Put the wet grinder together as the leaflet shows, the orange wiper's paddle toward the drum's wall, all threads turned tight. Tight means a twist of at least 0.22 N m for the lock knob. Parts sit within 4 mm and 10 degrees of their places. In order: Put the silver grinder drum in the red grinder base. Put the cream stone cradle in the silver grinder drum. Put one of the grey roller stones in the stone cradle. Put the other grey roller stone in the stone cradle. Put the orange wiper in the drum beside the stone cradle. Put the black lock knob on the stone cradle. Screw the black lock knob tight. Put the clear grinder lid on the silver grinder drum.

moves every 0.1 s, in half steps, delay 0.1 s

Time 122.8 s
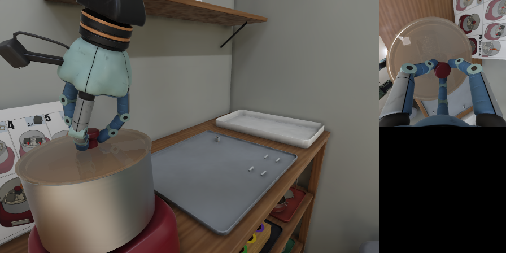C519 R459531328463592516493481598025t500480646i518511647m482510646e555434288

Rt500490500i509505499m491505500
Rt500489500
Rt500489501i506503500m495503501
Rt500491501i502501500
Rt500493501m498501501
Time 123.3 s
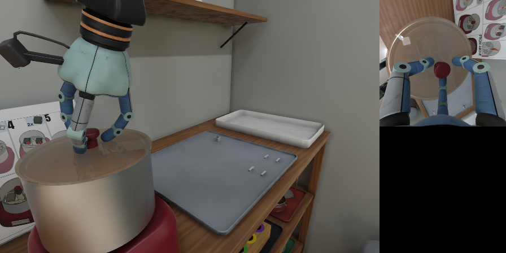C519 R459531328463592515493481598044t500470646i526515647m475515646e555434288

Rt500494501
Rt500500501i496498499m502498499
Rt500505500i492496498m507496498
Rt500508498i489494496m511493496
R500490500t500500501i503502501m497502501
R500464500
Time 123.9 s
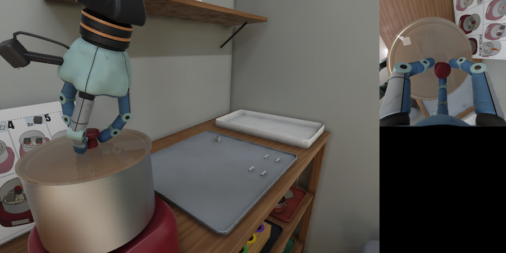C519 R459530327463592515493481598030t500474645i519511644m481511644e555434288

R514448493m492505503
R516464493502500502500m497502501
hold
hold
hold
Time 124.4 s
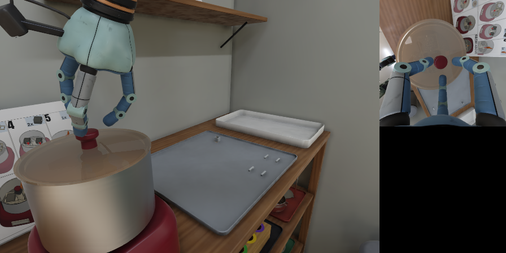C519 R461523327462591516493480598044t500470647i526515647m474515647e560433286

R510480496
R522460491502500502500
R543450482502500506500
R561452475502500508500
R569452471504500508500
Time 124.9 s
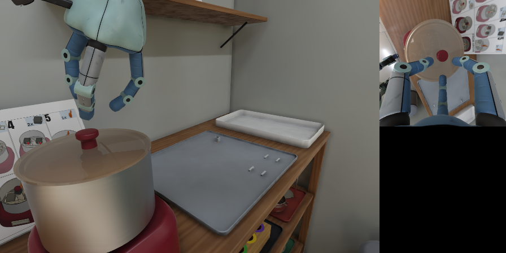C519 R469514323459589518494478597044t500470647i526515647m474515647e572431280

R567454471504500508500
R555462477502500506500
R539472484500500504500
R520486491
hold
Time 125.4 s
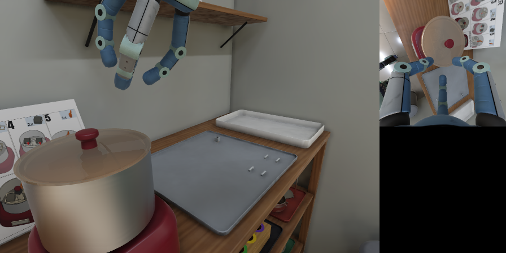C519 R482504318454586520495475597044t500470647i526515647m474515647e590432273

hold
hold
hold
hold
hold
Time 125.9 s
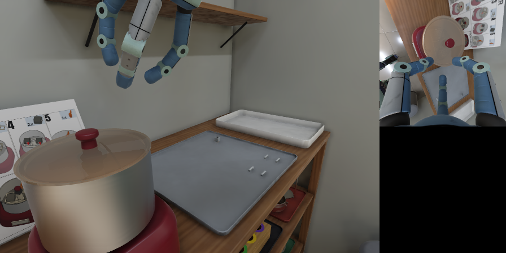C519 R482505318454587520495476597044t500470647i526515647m474515647e590432273

hold
hold
hold
hold
hold
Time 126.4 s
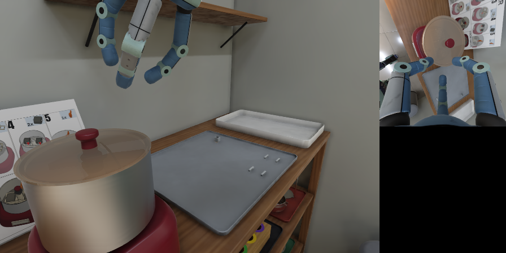C519 R482505318454587520495476597044t500470647i526515647m474515647e590432273

done
